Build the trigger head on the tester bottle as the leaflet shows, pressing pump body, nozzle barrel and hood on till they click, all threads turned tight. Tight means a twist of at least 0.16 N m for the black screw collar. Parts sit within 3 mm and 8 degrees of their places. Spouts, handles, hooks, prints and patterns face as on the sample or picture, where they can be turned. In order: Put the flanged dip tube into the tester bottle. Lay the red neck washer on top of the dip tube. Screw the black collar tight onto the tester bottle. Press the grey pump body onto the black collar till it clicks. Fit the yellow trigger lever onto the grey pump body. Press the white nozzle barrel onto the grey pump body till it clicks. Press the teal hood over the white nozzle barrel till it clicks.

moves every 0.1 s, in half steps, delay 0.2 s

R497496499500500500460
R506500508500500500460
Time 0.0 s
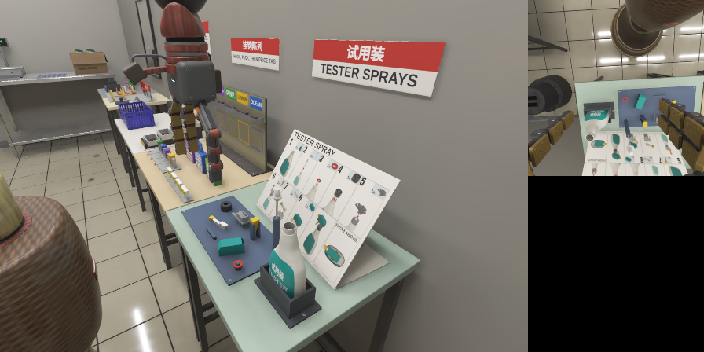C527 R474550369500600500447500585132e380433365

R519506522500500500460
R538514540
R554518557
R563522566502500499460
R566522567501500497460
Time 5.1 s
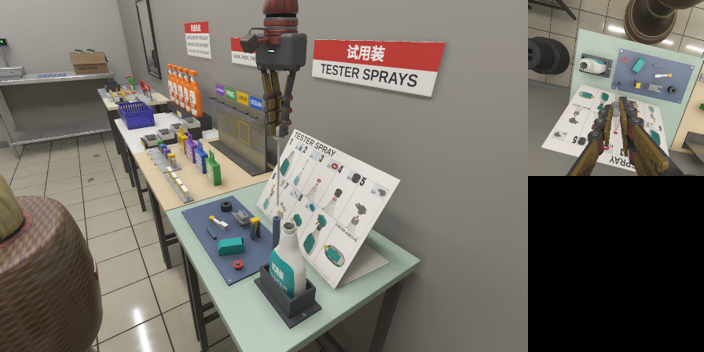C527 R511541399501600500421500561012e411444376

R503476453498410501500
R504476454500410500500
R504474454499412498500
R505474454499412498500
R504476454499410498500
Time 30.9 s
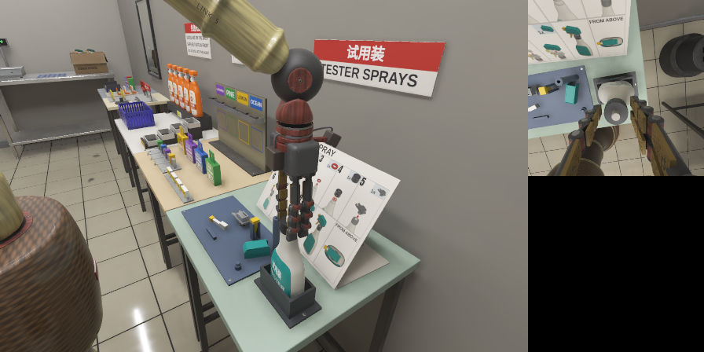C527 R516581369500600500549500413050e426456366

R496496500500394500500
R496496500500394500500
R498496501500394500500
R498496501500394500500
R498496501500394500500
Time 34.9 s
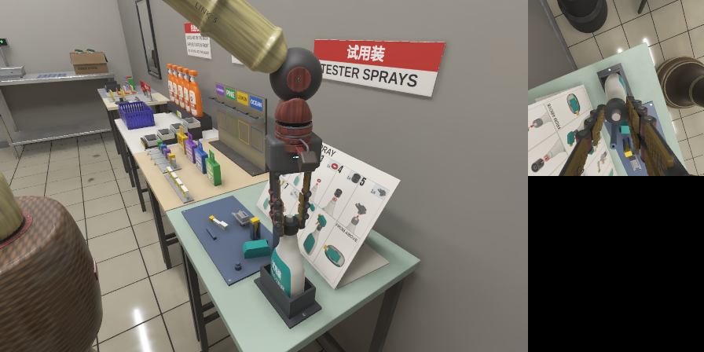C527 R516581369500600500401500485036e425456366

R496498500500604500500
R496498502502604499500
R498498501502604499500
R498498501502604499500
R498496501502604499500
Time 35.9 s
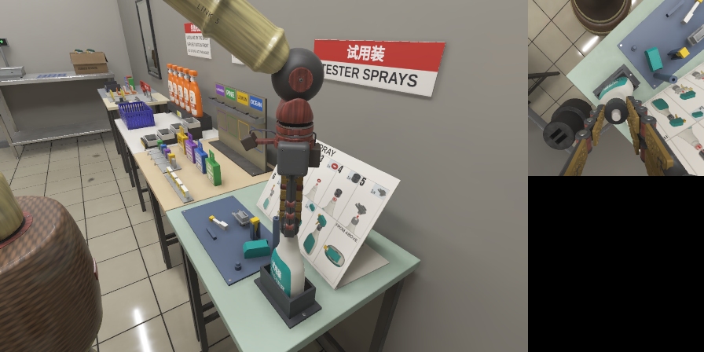C527 R516581369499600500520500598036e426457366

R498498501501604497500
R498496501501604497500
R498496501501602497500
R498496501501602497500
R498496501501598497500
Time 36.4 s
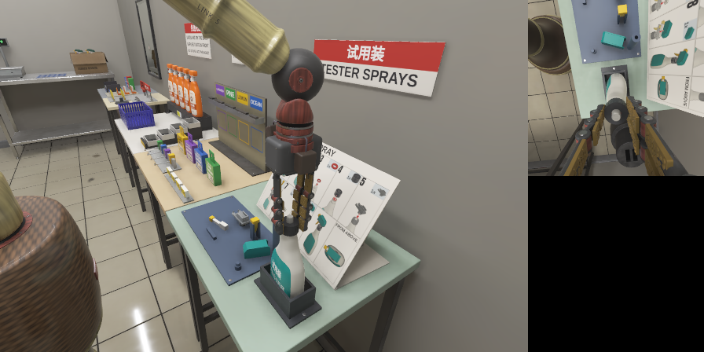C527 R516581369499600500592501540036e426457366

R497496499499576498500
R496498500500550500500
R496498500500528500500
R496498502500512500500
hold
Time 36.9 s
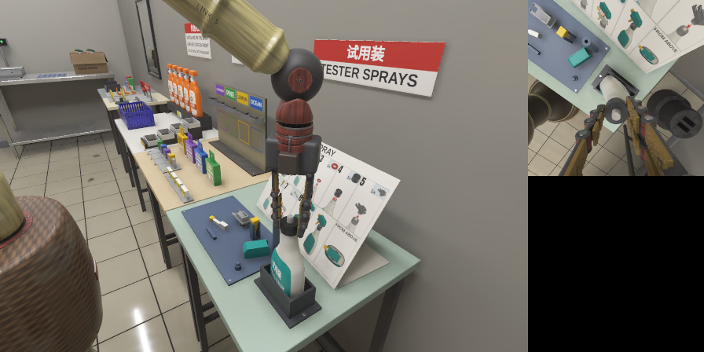C527 R516581369500600500595500469036e425457366

hold
R498498501500502500514
hold
R496496502
hold
hold
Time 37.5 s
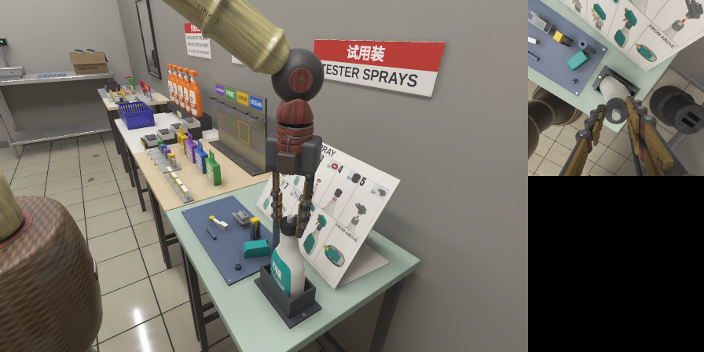C527 R516581369500600500594501465036e426457366

hold
R497496499
hold
hold
hold
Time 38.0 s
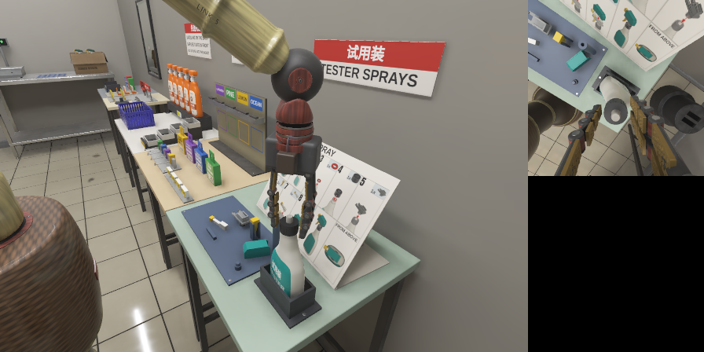C527 R516581369500600500593500464050e426457366

R496474502
R496450502
R496422502
R493410503500500500492
R487416519500494500500
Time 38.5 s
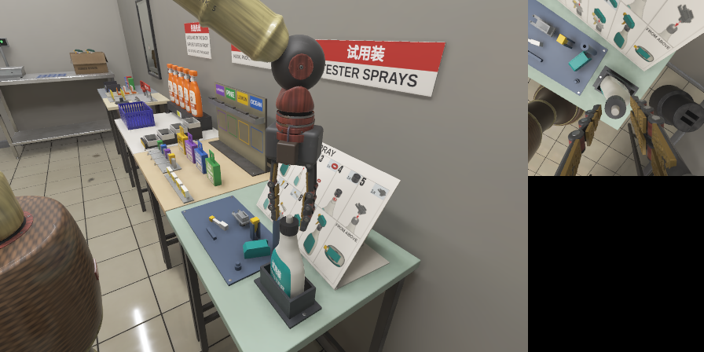C527 R516575369500600500593500464050e424455366

R478442539500486500500
R471476557500480500500
R467504568500476500500
R463530574500472500500
R460548577501468502500
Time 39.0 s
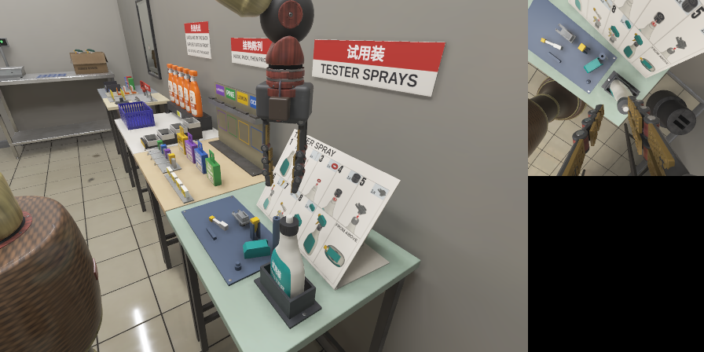C527 R511561378500600500597500474042e415448369

R459558578501466502500
R460558577500466500500
R460558577502468499500
R460558575502468499500
R460558575502468499500
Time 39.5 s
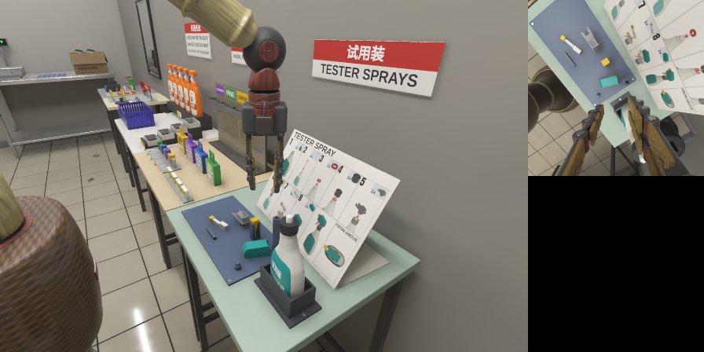C527 R502575399500600499600500504042e414449377

R460560575502468499500
R462560576502468499500
R461560575501466502500
R461558575501466502500
R464562571502470499500
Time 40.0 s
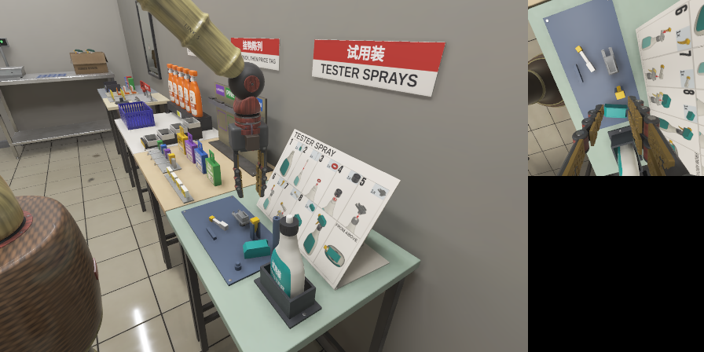C527 R492592420500600500594500534042e416454387

R469570558502476499500
R479574540502482499500
R489562520502490499500
R495542504
R501516497
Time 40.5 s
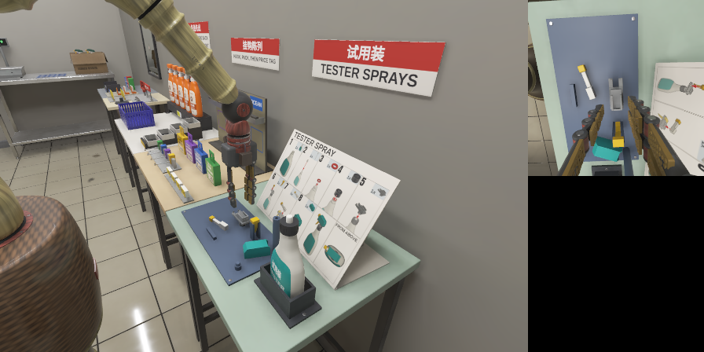C527 R484611436500600499584501555042e420464399

hold
hold
hold
hold
hold
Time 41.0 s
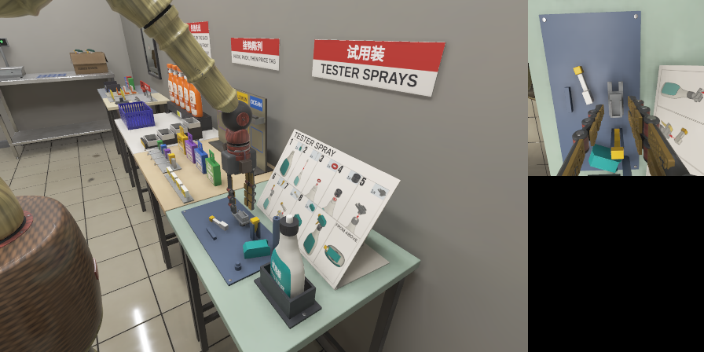C527 R484615436500600500584500555042e422467401

hold
R500496496
hold
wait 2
R498512496
R500528496
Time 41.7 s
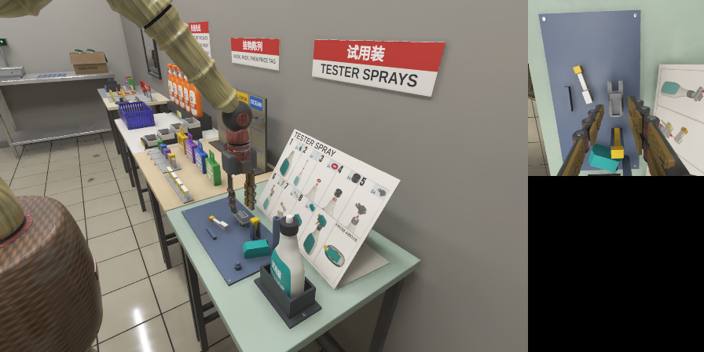C527 R484615436500600500584500555042e422467401

R500534496500502500500
R501526497500502500470
R497514499
R497504499
hold
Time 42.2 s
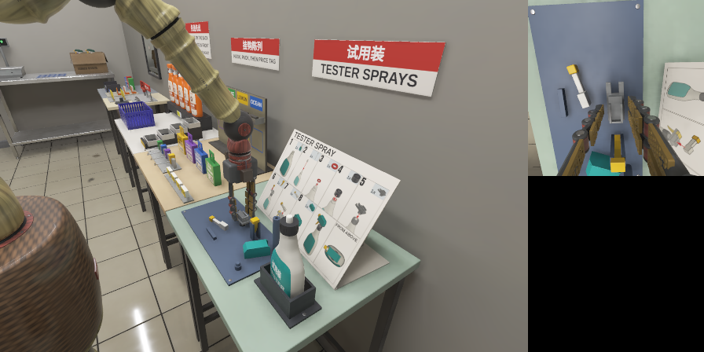C527 R485622435499600500584501554042e425471402

hold
Re511498506
hold
hold
hold
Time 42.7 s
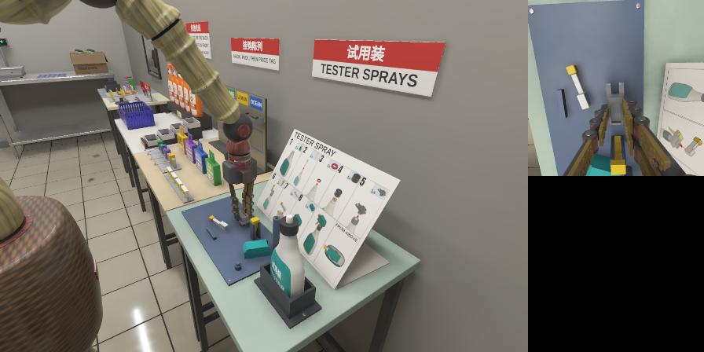C527 R484622435500600500584500554023e426471403

R499474498
R500448496
R503418488
R508402474
R520404456501504502500
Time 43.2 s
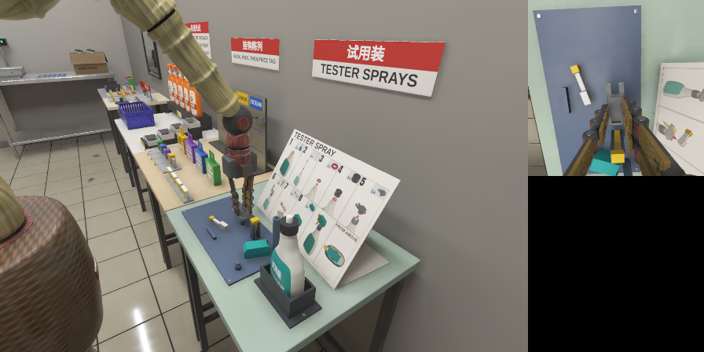C527 R485615435500600500584500554022e424468401

R528418437
R535434423500506500500
R539440416498506501500
R540444414498506501500
R539444412498506501500
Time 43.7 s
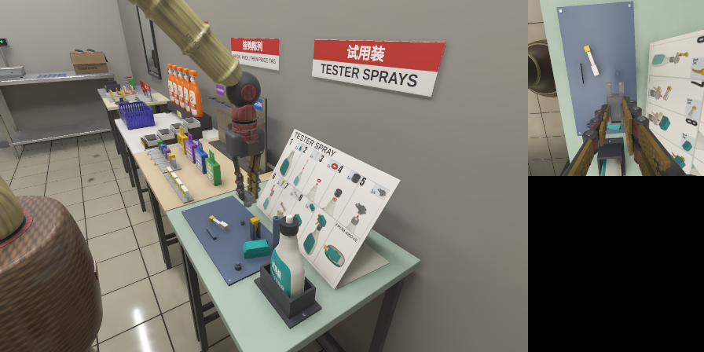C527 R491594420500600501586499551022e417456390

R539444412499506498500
R540444414499506498500
R538444415
R538444415498504501500
R538444415498506501500
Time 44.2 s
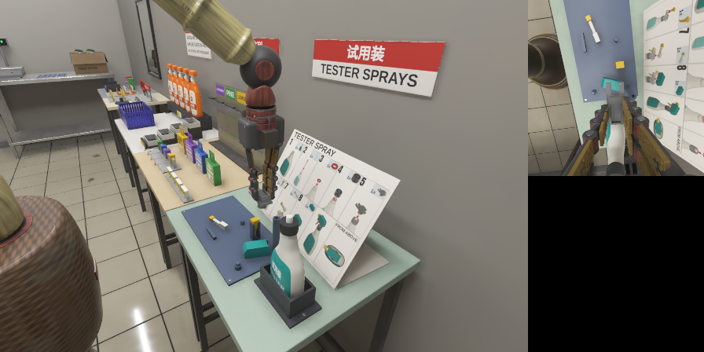C527 R502580397500600501589500546022e417451378

R538446415497506499500
R536446420497506499500
R530452427500506500500
R523472448500504500500
R511492471
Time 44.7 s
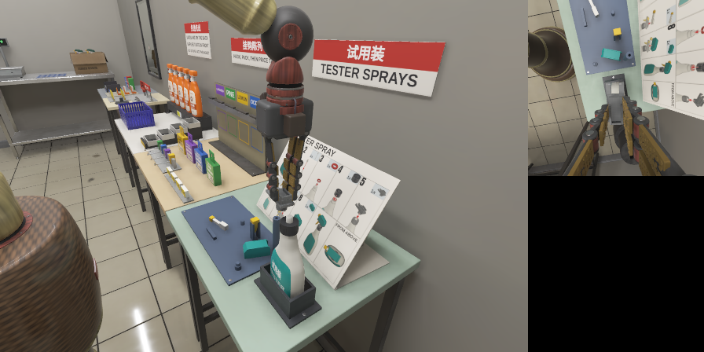C527 R513566375500600501591500542022e418450369

R502500490
hold
R496496502
hold
hold
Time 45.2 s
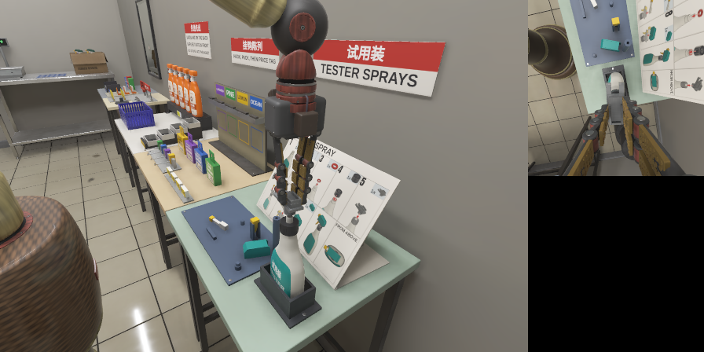C527 R516564369500600501591500541022e419450365

hold
R496496502
R495496504
hold
hold
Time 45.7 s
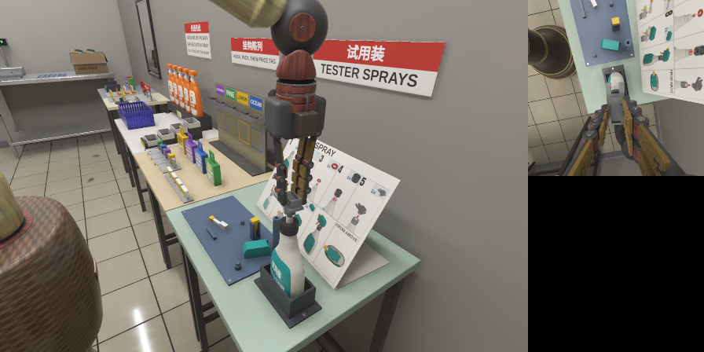C527 R516564369500600501591500541022e420451365

hold
R497504499
R497512499
R498516501
R496516502
R496514502
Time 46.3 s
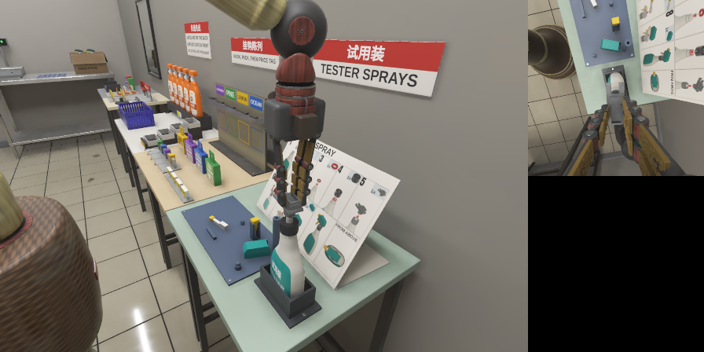C527 R516566369500600501591500541022e420451366

R496510502
R498504501
hold
hold
R496506500
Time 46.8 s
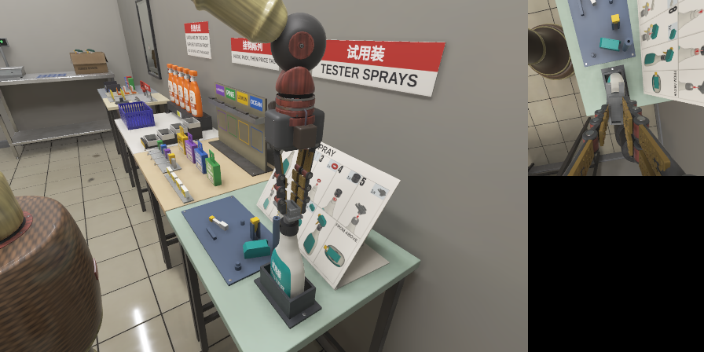C527 R516570369500600501591500541022e421452366

R494512501
R493520499
R493526499
R491530500
R491532500
R491532500
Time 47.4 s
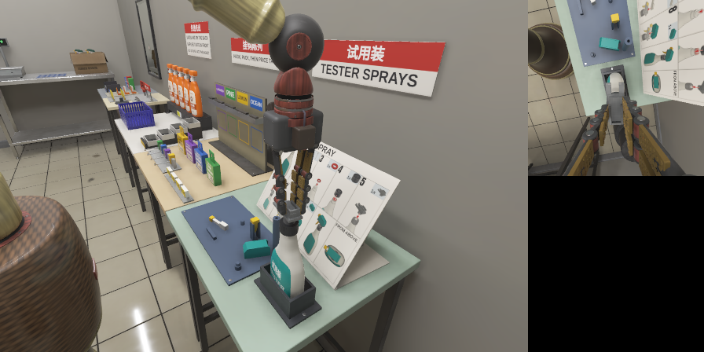C527 R515570369501600501591499541022e422453366

hold
hold
R493522499
R496514500
R496506500
R496500500500500500516
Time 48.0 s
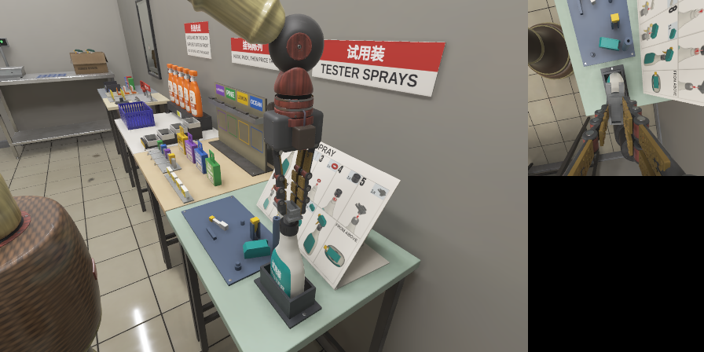C527 R516570369500600500591499541022e422453366

R495498498
R495496498
hold
hold
hold
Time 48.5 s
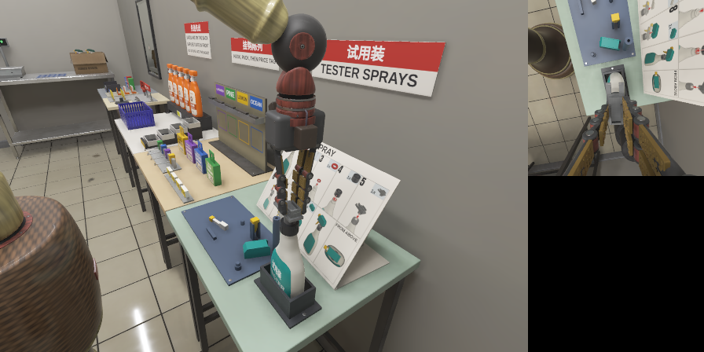C527 R516570369500600500591500541022e422453366

hold
hold
R496496502
hold
hold
hold
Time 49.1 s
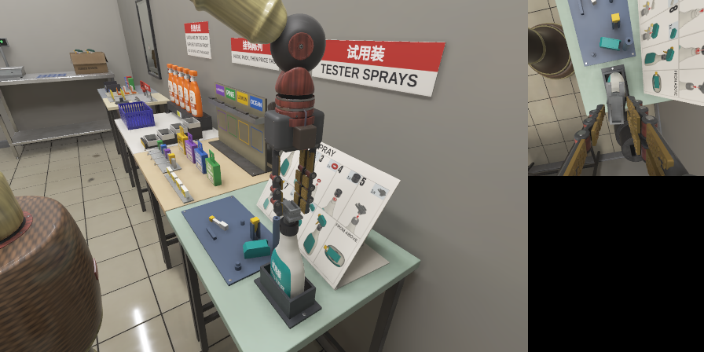C527 R516570369500600500591500541038e421452366

R498472501
R495446504
R487426524
R472430550500498500500
R465458577500496500500
R457500594500494500500
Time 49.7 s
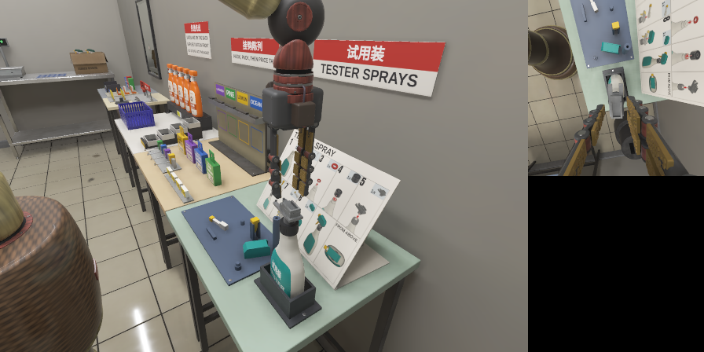C527 R514559372500600500591500541038e418449366

R458542592501494502500
R463562583501494502500
R467576572500494500500
R468578570502494499500
R465580569502494499500
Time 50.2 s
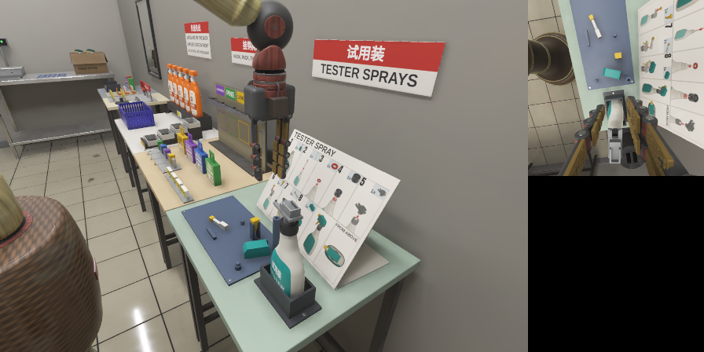C527 R505566395500600500589500546038e413447375

R468580570502494499500
R467584568502494499500
R468584565502494499500
R472588554
R481588541502496499500
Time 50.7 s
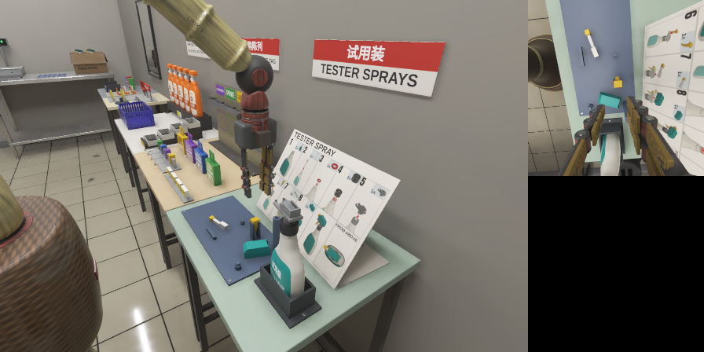C527 R497589414500600500586500551038e417454385

R490572522
R496546506
R497520497
Re515506509
hold
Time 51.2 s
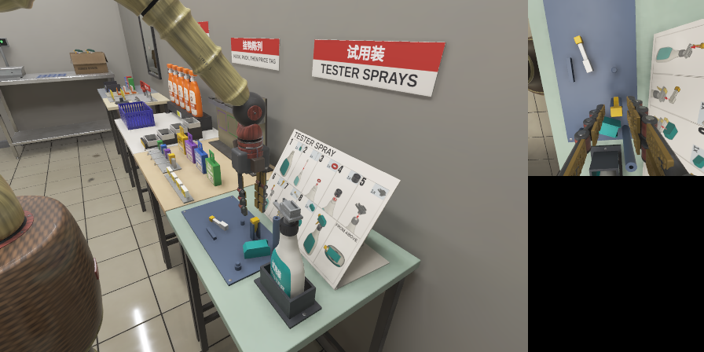C527 R493607422500600500585500553038e424463392

hold
hold
R500498500
hold
R501498497
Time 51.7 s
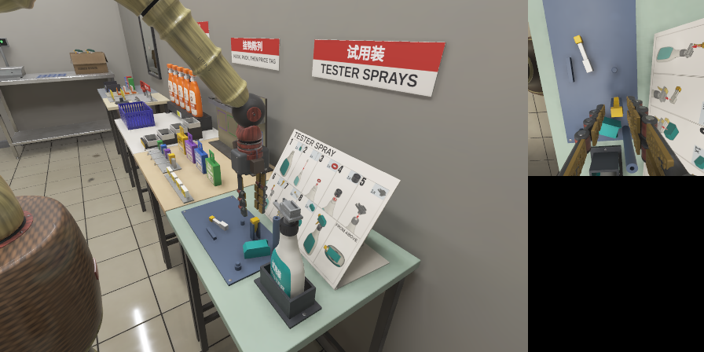C527 R493608422500600500585500553038e424463392

hold
hold
hold
R499506498500498500500
R499516498
R499520498500498500500
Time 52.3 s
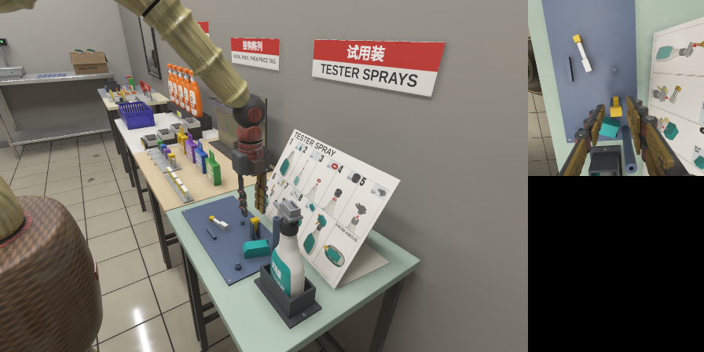C527 R494608421500600500585500553038e425463392

R499516498500498500479
R497510499
hold
R497498499
hold
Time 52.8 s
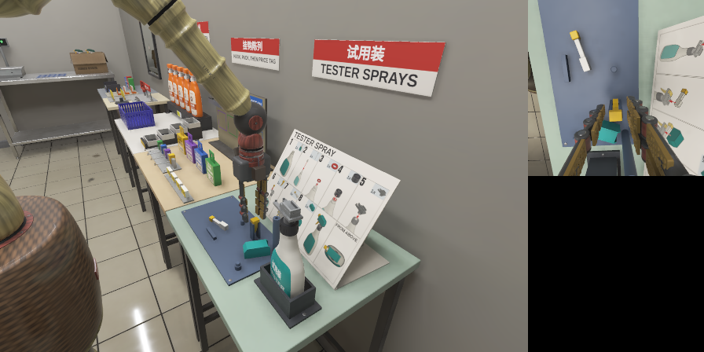C527 R494613421500600500584500554038e427466393

hold
hold
hold
hold
R499496498500500500495
